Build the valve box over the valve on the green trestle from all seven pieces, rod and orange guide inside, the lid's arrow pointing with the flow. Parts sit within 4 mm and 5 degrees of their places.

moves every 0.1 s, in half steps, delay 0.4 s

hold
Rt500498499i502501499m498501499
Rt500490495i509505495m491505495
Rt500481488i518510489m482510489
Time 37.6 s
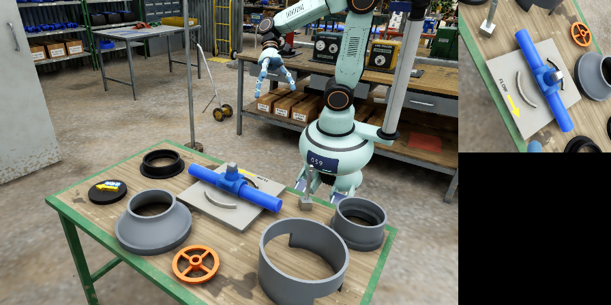C530 R540590534498566425400494496142t500418647i571541647m429541647e615515548

Rt500477483i521512484m479512484
Rt500481485i517510486m483510486
Rt500490491
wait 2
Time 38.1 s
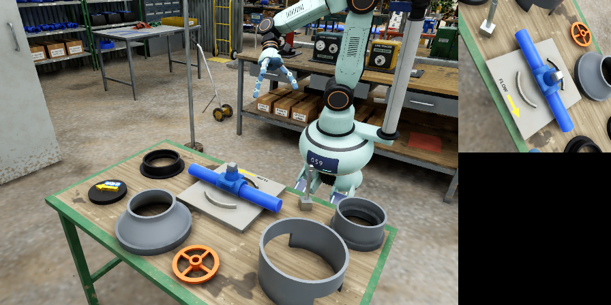C530 R540590534498566425400494496142t500405639i582547640m418547640e615515548

hold
B501498500
B504494500
B508488500
B512482500
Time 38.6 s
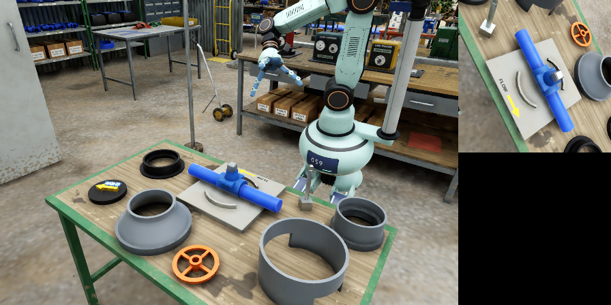C530 R540590534498566425400494496142t500391627i595555629m405555629e615515548

B516477500
B519473500
B521469500
B522467500
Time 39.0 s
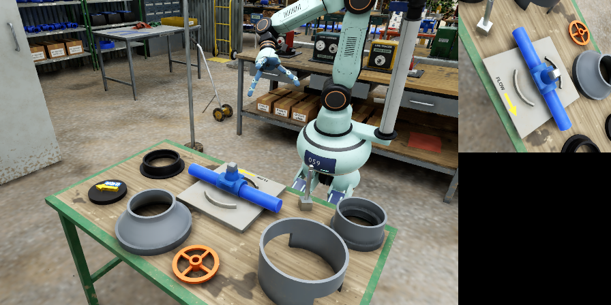C530 R535590534498566425400493496142t500391627i595555629m405555629e610515549

B523465500
B524465500
B524466500
B523467500
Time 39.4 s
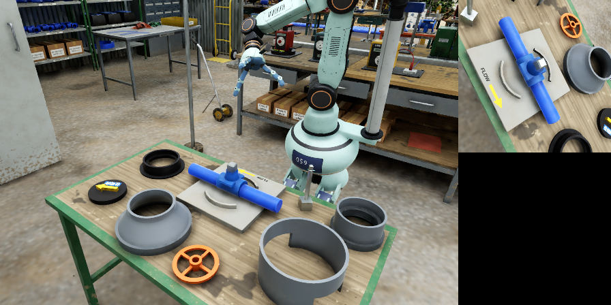C530 R521590535498566425400493496142t500391627i595555629m405555629e598515549

B520470500
B518474500
B515478500
B511483500
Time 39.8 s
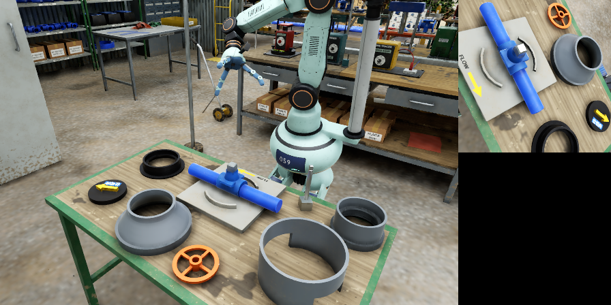C530 R503590536498566425400494496142t500391627i595555629m405555629e580515550

B507489500
B504495500
hold
hold
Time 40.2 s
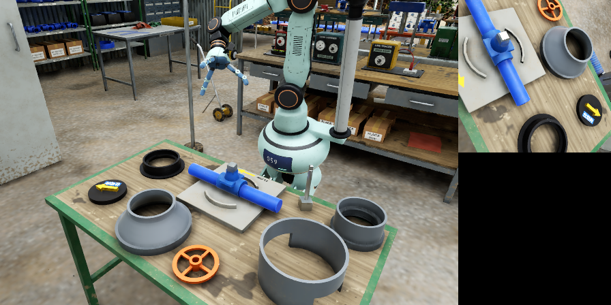C530 R489590536498566425400494496142t500391627i595555629m405555629e565515551

hold
hold
hold
R485508471t500503502i498499502m502499502
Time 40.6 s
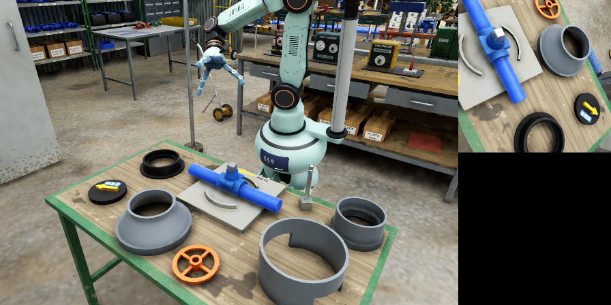C530 R487590536498566425400494496142t500391627i595555629m405555629e562515551

R469516440502496501500t500512510i489494508m511494508
R458520420507490502500
R454522410509488504500t500512509i491495506m509495506
R454522404510486508500t500513509i492495506m508495506
R460524401509484512500t500512508i488493509m512493509
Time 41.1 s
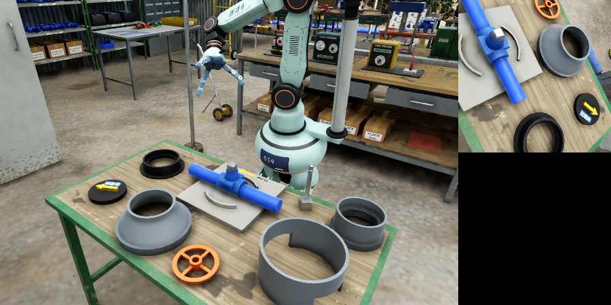C530 R485591532499567425400493496142t500392628i595555630m405555630e560515552

R478530400508482515500t500511506i489493508m511493508
R496534398506482517500t500509504i489493506m511493506
R515534402504482517500t500507502i489494503m511494503
R530536402504482517500t500505501i491495502m509495502
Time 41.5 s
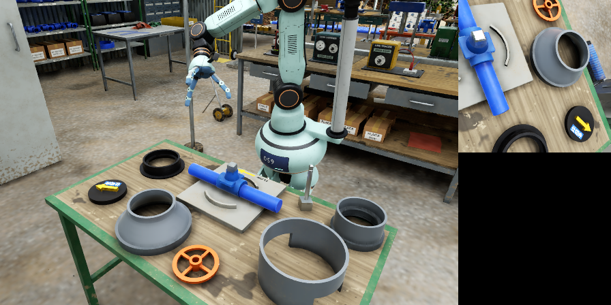C530 R476596515503571430401492487142t500406639i584548637m416548637e554515554

R541538406504482517500t500504501i488493501m512493501
R548538410502482518500t500504500i489494500m511494500
R553538413504484516500t500508500i490494500m510494500
R558538416504484516500t500510500i490494500m510494500
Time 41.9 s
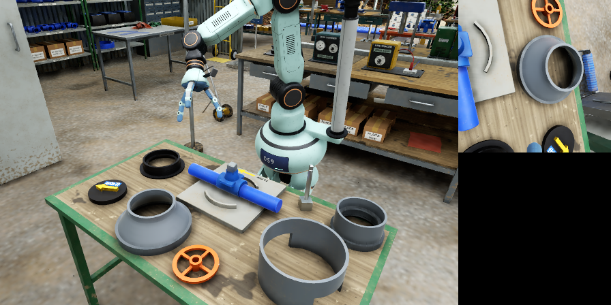C530 R475603494504576435406482472142t500419646i570540646m430540646e548516553

R560538418505482513500t500510500i489494500m511494500
R565538419507482513500t500509500i490494500m510494500
R567536418505482513500t500508500i491495500m509495500
R566534422505482513500t500508500i496498500m504498500
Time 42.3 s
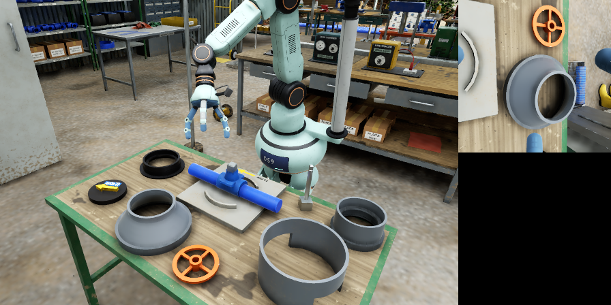C530 R484612474503579438413472460121t500426647i557533647m443533647e546517551

R568536424509482510500t500509500i496498500m504498500
R570536423513482509500t500510500
R570534423516482508500t500499500
R570534425518482508500t500505500i489493499m511493499
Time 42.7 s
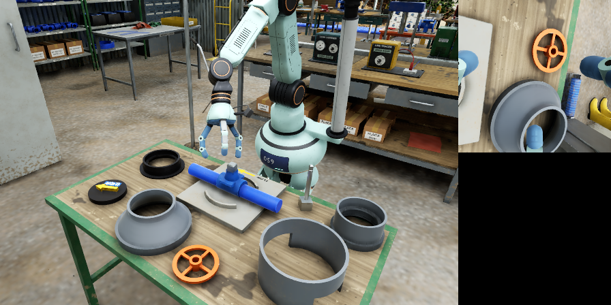C530 R498620456503582443422466447095t500438647i545526647m455526647e544519545

R570536425524480506500t500503500i499500500m501500500
R568536424528480506500i502501500m499501500
R567534426528480506500t500502499i501501500m499501500
R565532429530480505500t500502500i503501500m497501500
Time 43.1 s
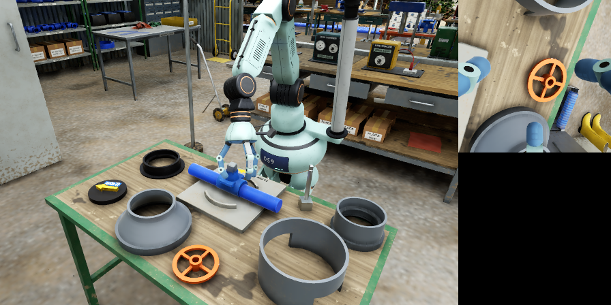C530 R515629437504588454435467432084t500446647i542524647m458524647e542525530

R562532432531480507500m498501500
R560534432529482507500t500501500i502501500
R563532429525482508500
R565532429520484507500
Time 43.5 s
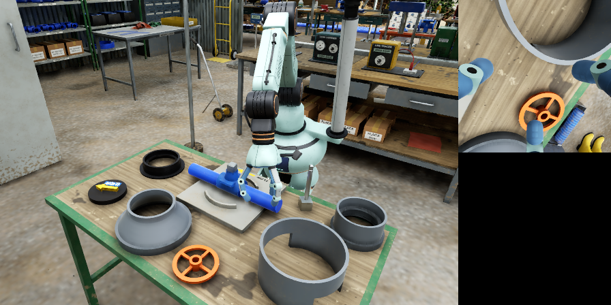C530 R528636423505596471446478419079t500450647i540523647m460523646e543533515

R555528439512490505500
R541522455504496501500
R522510478500498500500
hold
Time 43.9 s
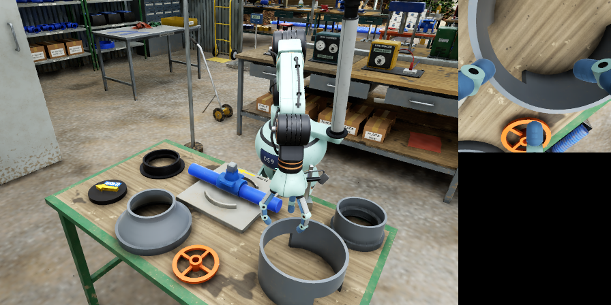C530 R542644409502600494459496409080t500452647i541524646m459524646e548552495

R500498498
hold
hold
R492524500t500494500i505503500m495503500
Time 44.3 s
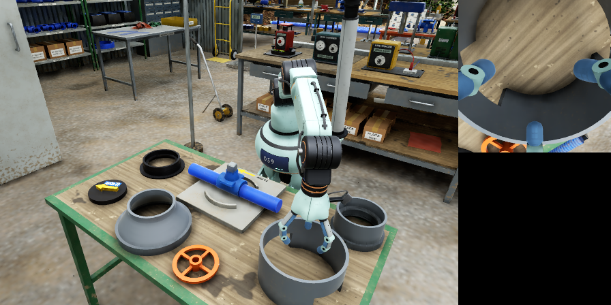C530 R551649399500600501464501407080t500452647i541524646m459524646e554568484

R484548502t500482500i516509500m484509500
R484560502t500472500i525515500m475514500
R490560500t500468497i529517496m471517496
R496556499t500466489i533519487m467519487
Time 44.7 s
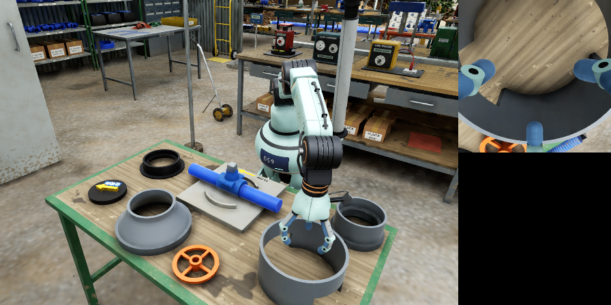C530 R551648399500600500464500407080t500452647i541524646m459524646e554568484

R498548499t500467482i531518482m469518482
R500528500t500477484
Rt500487489m482510486
R498504500t500489490i511506490m482511484
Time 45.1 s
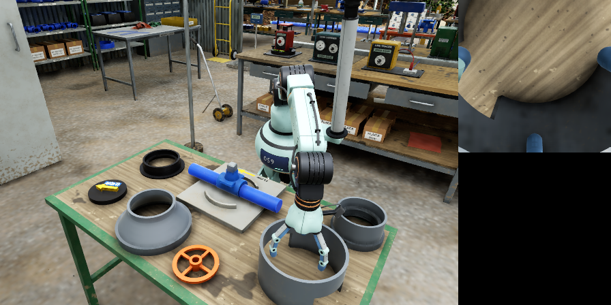C530 R548660399500600500464500407134t500425647i565537647m436537647e553572483

Rt500487489i513507488m480512481
Rt500485487i515508486m479514478
Rt500484486i517508484m477515475
Rt500482485i519509482m475516472
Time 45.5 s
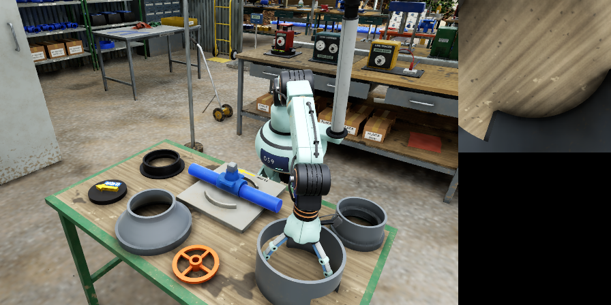C530 R548667399500600500464500407142t500400634i586550637m417547639e553575482

Rt500480483i521509479m474517468
Rt500479482i523510477m472519465
Rt500477480i525511473m471520461
Rt500476479i526512470m469521458
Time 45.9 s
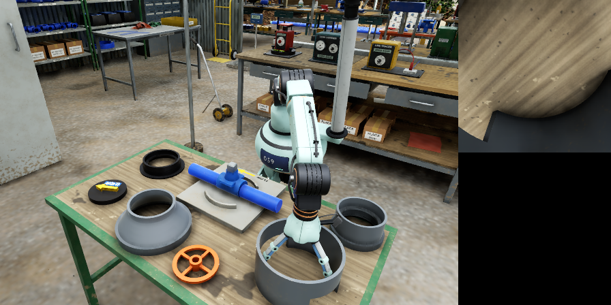C530 R548667399500600499464499407142t500401633i585551637m416547640e553575482

R500502500t500475477i527513467m469521459
R500492502t500473475i529514464m470521459
R500476502t500473474i530515462
R500456500t500472474i529515463m470521460
R500446500t500472473i528515464
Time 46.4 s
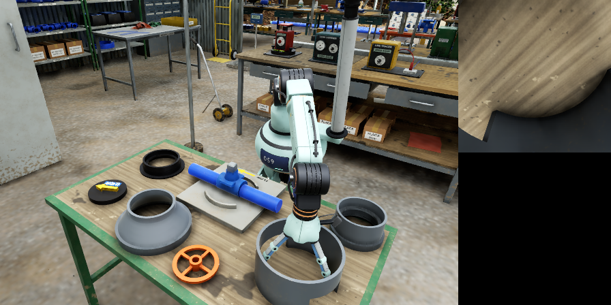C530 R548667399500600499464499407142t500400633i585550639m416547640e552574482

R500464500i527514465
Rt500472472i527514466m470521460
Rt500472472i526514467
Rt500472472i525514468
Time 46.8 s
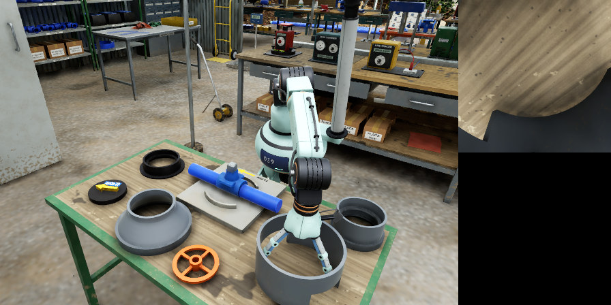C530 R548661399500600500464500407142t500400632i585549639m417547641e552573482

R500494502t500471471i524514468m470522460
Ri523514469
Rt500471470i523514470
Rt500471470i522514470
Ri521514471m471523460
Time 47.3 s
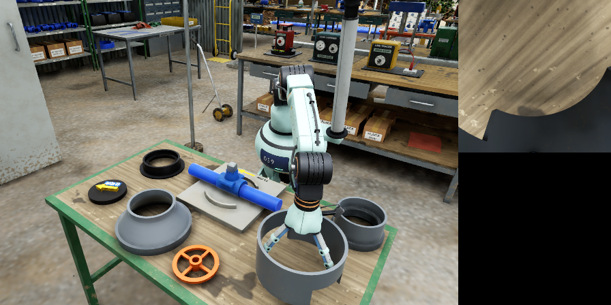C530 R548659399500600500464500407142t500399632i586548639m418546641e553572483

Rt500471470i521514472
Rt500471469i520514472m472524460
Rt500471469i519514473m472524461
Rt500470469i519514473m472524461
Ri519514473m472524461
Rt500470468i519514472m473525461
R500494502i519515472m473525461
R493486514t500471467i519515472m473526461
R485474530t500470467i519515472m474526461
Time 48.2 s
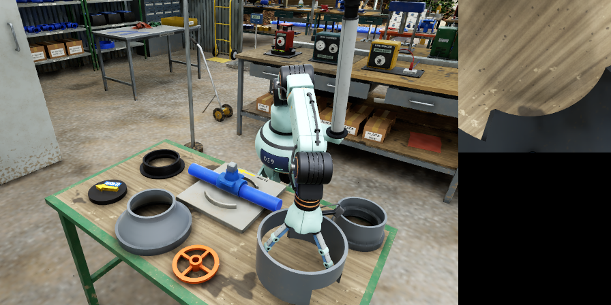C530 R548659399500600500464500407142t500398631i585547640m417545641e553571483

R474460554500496500500i519515472m474525462
R468448572500492500500t500469467i519515472m474525462
R464440581500488500500i519515472
R461440584500488500500t500469467i520515472m474524463
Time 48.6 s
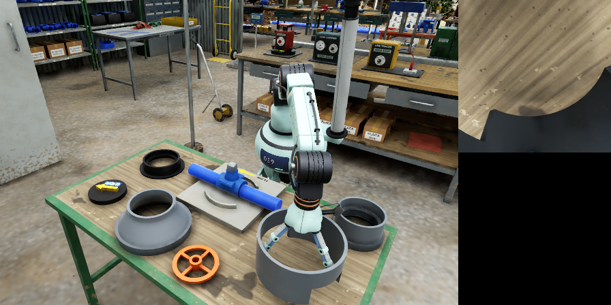C530 R548658400500600500464500407142t500398631i584547640m417545641e552570484

R459440584500488500500i520515472m474523463
R459438586502488500500t500469466i520515472m474523463
R459440586502488500500t500470466i520516471m474522463
R459444586502488500500t500470467i520516472m474522464
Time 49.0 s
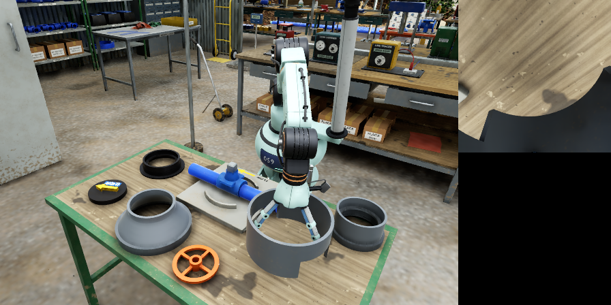C530 R540647417500600499471499404142t500397630i584547641m418548641e547547499

R458446588502486500500t500470466i520516471m474522464
R458450590502488500500t500470467i520516471m474522464
R457458593502488500500t500470467i520516471m474521465
R455466595500488502500t500470467i520517471m475521465
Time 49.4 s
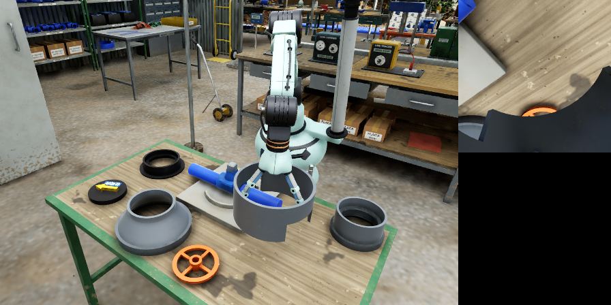C530 R532636433500600498479498402142t500397629i583547641m419548641e545535512

R453480596500488502500t500470467i520517471m475521465
R452492598502488500500t500470467i520517471m475521466
R453510596502488500500t500470467i520517471m476520466
R455528593502488501500t500470467i520517471m476520467
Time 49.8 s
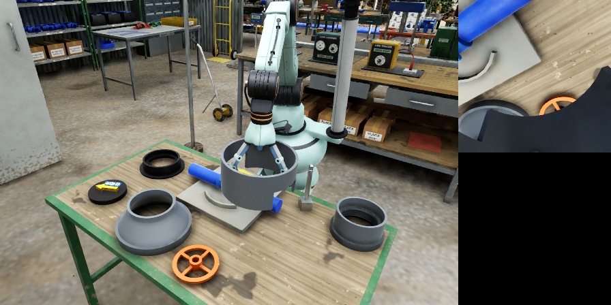C530 R523627453500600497489497401142t500396629i583547641m419548641e544524530

R460544588502488501500t500470467i520517471m476520467
R463556577502490500500t500470467i520517471m477520468
R472570556502494500500t500471467i520517470m477519468
R485580530t500471468i520517471m478519469
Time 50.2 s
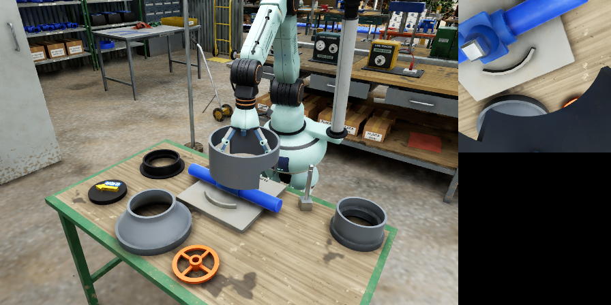C530 R513626474500600496499496400142t500396629i582547641m419548641e546518544

R493576512502498501500t500471467i520518470m478518469
R499560502t500471468i520518471m479518470
R500532500t500471468i520518471m480518471
Rt500471468i520518471m480518471
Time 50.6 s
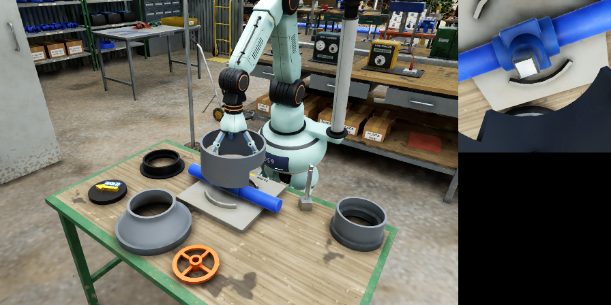C530 R505641491501600496507496400142t500396629i582547642m419548641e543519543

Rt500471468i520518471m479517471
Rt500471468i520518471m479517471
Rt500471468i520518471m479517471
Rt500471468i520518471m479517471
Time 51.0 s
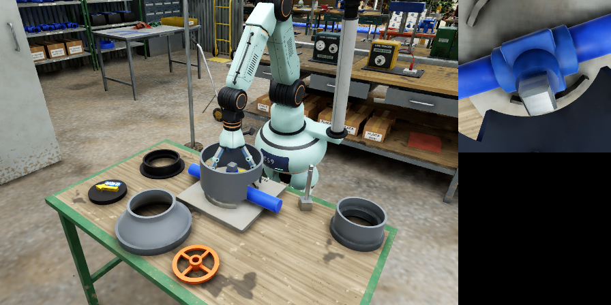C530 R504653492500600497508497400142t500396628i582547642m419548642e539522538

Rt500471468i520518471m479517471
Rt500471468i520518471m479517471
Rt500471468i520518471m479517471
Rt500471468i520518471m479517471
Rt500471468i520519471m479517471
R502498500t500471468i520519471m479517471
R503504495498498499500t500471468i520519471m479517471
R504508491t500471468i520518470m479517471
R504508491497496497500t500471468i520518470m479517471
R504508493t500471468i520519470m479517471
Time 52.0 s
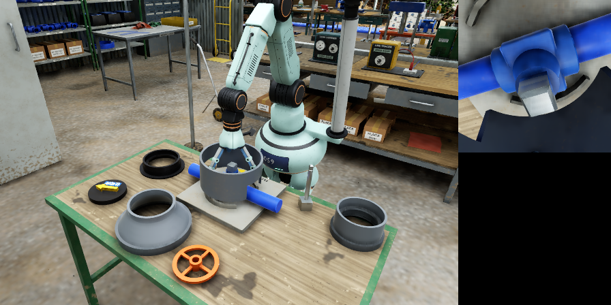C530 R504653492500600497507497400142t500396628i582547642m418548641e539522538

R501508498t500471468i520519470m479517471
R500510500t500471468i520519470m479517471
R500512500t500471468i521518470m479517471
R500514500t500471468i521518470m479517471
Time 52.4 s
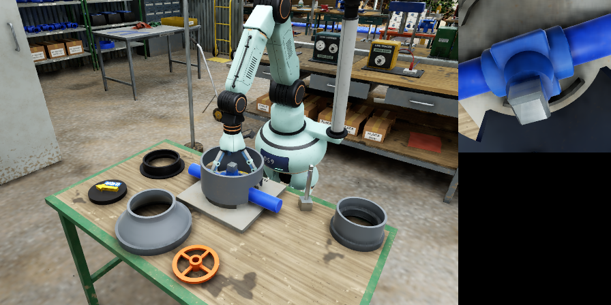C530 R505655490502600495510495401142t500396628i582547642m418548641e538523536

R500516500t500471468i521518470m479517471
R500514500t500471468i520519470m479517471
Rt500471468i520519470m479516471
R500498502500500500500t500471468i521518470m479516471
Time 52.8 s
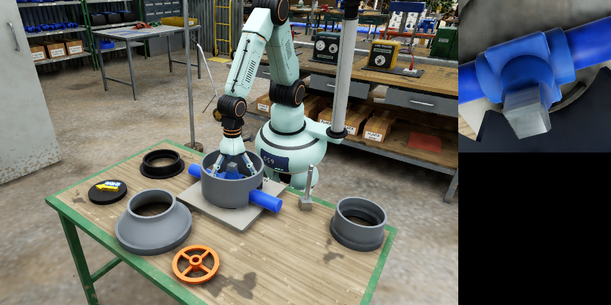C530 R505659490502600495510495401142t500396628i581547642m418548641e536525534

Rt500471468i521518470m479516471
Rt500471468i521518470m479516471
Rt500471468i521518470m479516471
Rt500471468i521518470m479516471
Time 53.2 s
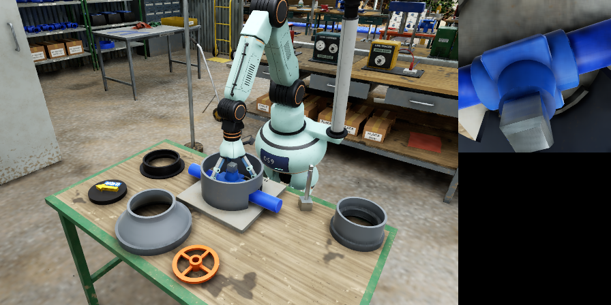C530 R505661490502600494510494401142t500396628i581547642m418548641e534526532

Rt500471468i521518470m479516471
Rt500471468i521518470m479516471
Rt500471468i521518470m479516471
Rt500471468i521518470m479516471
Rt500471468i521518470m479516471
Rt500471468i521518470m479516471
Rt500471468i521518470m479516471
Rt500485490i500505493m500503494
R500500500t500505508i481490503m520490504
R500504500t500510510i481488504m521489505
Rt500511508i495494505m507494505
R500500502t500517511i496496503m503496503
Rt500514509i488492501m511493501
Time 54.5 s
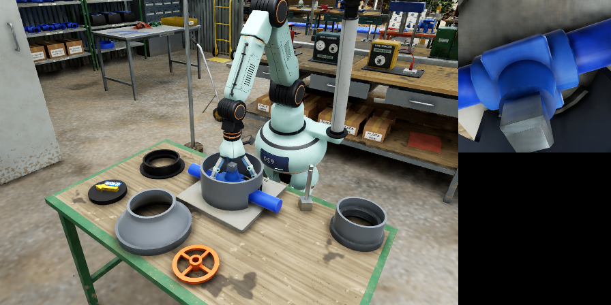C530 R505661490502600494510494401142t500392628i579548641m419548641e534526532

R500496500t500512508i488493501m512493501
R500494500t500513504i490494500m510494500
R500490500t500513502i490494500m510494500
R500472500t500512501i490494500m510494500
